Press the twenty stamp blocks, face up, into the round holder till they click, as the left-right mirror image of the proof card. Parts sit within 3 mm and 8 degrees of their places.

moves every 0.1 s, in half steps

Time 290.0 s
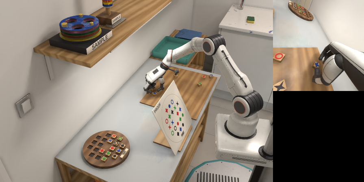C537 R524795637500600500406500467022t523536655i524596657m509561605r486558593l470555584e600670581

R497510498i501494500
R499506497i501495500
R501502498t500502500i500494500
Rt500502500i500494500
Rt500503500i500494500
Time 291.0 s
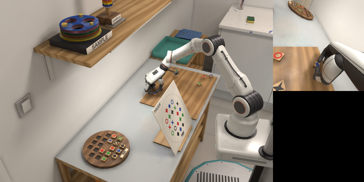C537 R524796637500600500406500467009t524543655i525584657m509561605r486558593l470555584e599672581

Ri500497498m500500496r500500496l501501497
Rm500500495r500500496l501500496
R502490497m500500496r500500496l500500497
R502482497
R501474498m500500497r499501497l500501498
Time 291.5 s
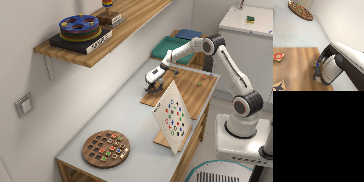C537 R524794637500600500406500467009t524542655i525583657m509562599r486557588l470556580e599671581

R501468498
R501468498
R502474497
R501486498
hold
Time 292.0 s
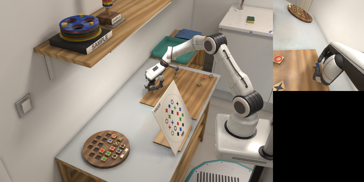C537 R524788637500600500406500467009t524542655i525583657m509562597r486558586l469557578e601668579

hold
hold
R493492486500504500500
R480486473498506499500
R462480456499508497500
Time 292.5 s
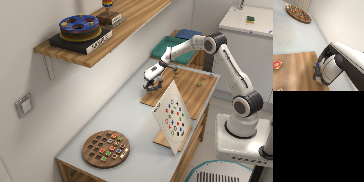C537 R521787633501600499405500470009t524542655i525583657m509562597r486558586l469557578e600667577

R446480444499512497500
R430478428499516497500
R417478418498520499500
R416480412498520499500
R419482407497520498500
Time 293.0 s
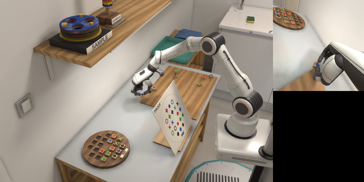C537 R502782615503600497401503484009t524542655i525583657m509562597r486558586l469557578e593661565

R423484402497520498500
R426486400498520499500
R429488397498520499500
R432490394498520499500
R435490394497518501500
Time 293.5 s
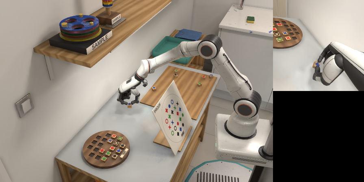C537 R480779584506600493400507505009t524542655i525583657m509562597r486558586l469557578e587657550

R440492394496518500500
R442494391496520500500
R444496388496520500500
R447496387496518500500
R447498387496518500500
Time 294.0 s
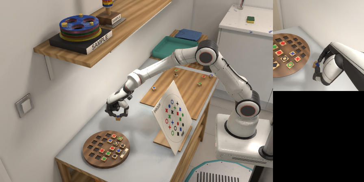C537 R464778553507599488403509522009t524542655i525583657m509562597r486558586l469557578e580658537

R448500388497518501500
R452500386497518501500
R453502384496518500500
R454504387496518500500
R456510388494516501500
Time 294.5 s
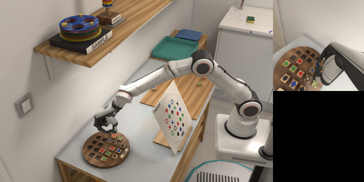C537 R450780522506599484408511538009t524542655i525583657m509562597r486558586l469557578e572664523

R460510393496516502500
R465514406497514501500
R471516419497512501500
R479518441497508501500
R483518456497506501500
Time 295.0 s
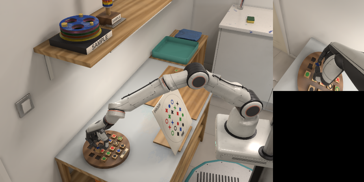C537 R441785499505598482413513548009t524542655i525583657m509562597r486558586l469557578e564674512

R490518475
R498514489
R501504498
R502498501499500502500
hold
hold
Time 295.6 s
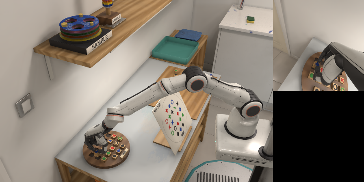C537 R440788496504598481413513548009t524542655i525583657m509562597r486558586l469557578e563677510

hold
hold
hold
R502496504
hold
hold
R503498502
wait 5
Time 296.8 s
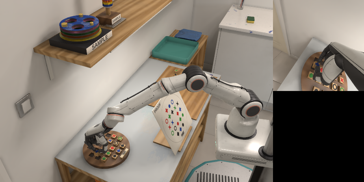C537 R440788497504598481413513548009t524542655i525583657m509562597r486558586l469557578e563677510

R503506499503504499500
R504514498507506500500
R502518497
R503514499504502500500
R502512501
